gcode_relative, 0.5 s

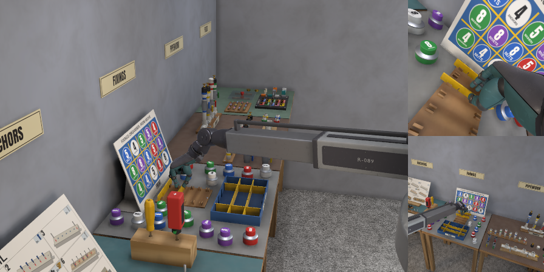R 922 -86 855, 0 0 -100, 97 23 0, 13, tips 15 33 122, 24 61 123, 6 61 122, -9 31 78, -19 33 70. Base. Camera 157 1202 1639, 42 -83 -36, -89 -45 -1

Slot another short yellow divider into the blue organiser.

G91 G1 X-0.3 Y0.0 Z-17.1 A0.0 B0.0 C0.0 S5.3
M100 (thumb) -0.1 5.2 0.0
M100 (index) 0.0 -4.4 -0.8
M100 (middle) 0.0 -3.6 1.0
